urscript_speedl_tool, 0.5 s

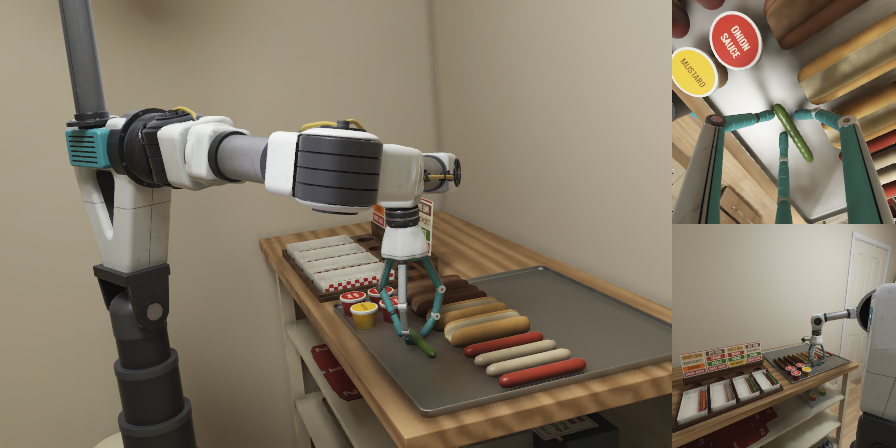R 88 485 1156, 0 100 0, 71 0 -71, 34, tips 0 -23 199, 20 12 200, -20 11 200. Base. Camera 504, -2 23 97, 100 10 0

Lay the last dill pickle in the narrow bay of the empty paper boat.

speedl(in_tool([0.000, 0.001, 0.001, 0.00, 0.00, 0.00]), a=5)
rq_move(231)
set_thumb([0.000, 0.019, 0.000])
set_index([-0.018, -0.009, 0.000])
set_middle([0.020, -0.010, 0.000])
set_base([0.000, 0.000, 0.000])
